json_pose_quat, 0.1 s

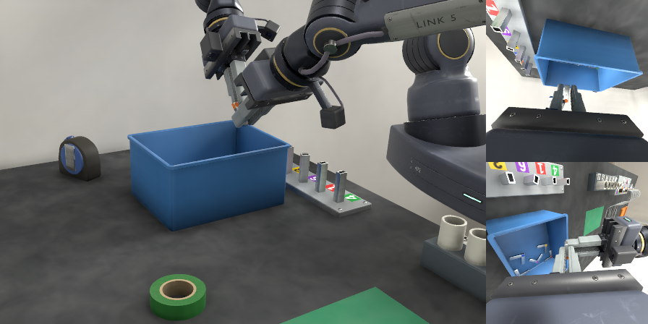R 548 -78 1010, 7 72 -69, -18 69 70, 5. L 554 -46 994, 18 -69 -70, 97 26 0, 14. Camera 884 676 1222, -39 -85 -35, -92 40 4
{"right": {"position": [0.548, -0.078, 1.010], "rotation": [0.069, -0.069, 0.917, 0.388], "gripper": 0.005}, "left": {"position": [0.554, -0.046, 0.994], "rotation": [0.308, 0.560, 0.731, -0.238], "gripper": 0.014}}

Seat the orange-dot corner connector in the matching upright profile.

{"right": {"rotation": [0.068, -0.068, 0.917, 0.388], "gripper": 0.000}, "left": {"rotation": [0.309, 0.560, 0.731, -0.238], "gripper": 0.024}}
